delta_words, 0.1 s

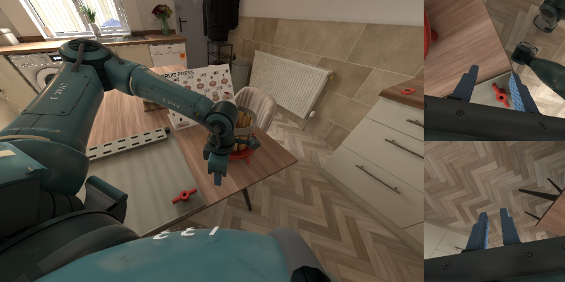R 430 230 121, 0 100 0, -90 0 43, 20. L 24 381 256, 1 100 1, -20 1 -98, 50. Base. Head 26 43. Camera 506, 0 68 73, 100 0 0

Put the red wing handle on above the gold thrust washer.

L left 26 down 13 near 5 ccw 10 B500500500 E499500
